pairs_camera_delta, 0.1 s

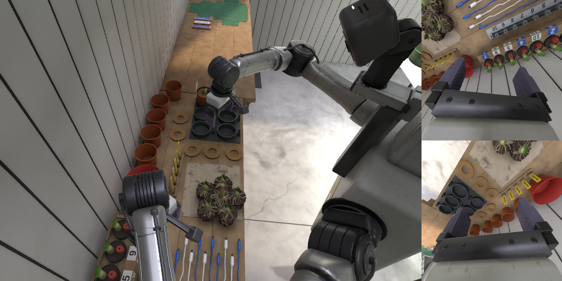R 29 -92 873, -6 65 76, -61 58 -54, 94. L -125 205 580, -6 64 76, -61 58 -54, 94. Base. Camera 956, 6 -65 -76

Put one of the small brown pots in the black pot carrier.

R: position x=+0 y=+0 z=+0 rotation rx=+0.0 ry=-0.1 rz=+0.1 | L: position x=+0 y=+0 z=+0 rotation rx=-0.2 ry=+0.0 rz=+0.0 | base forward=+34 left=-51 turn_left=+7.2
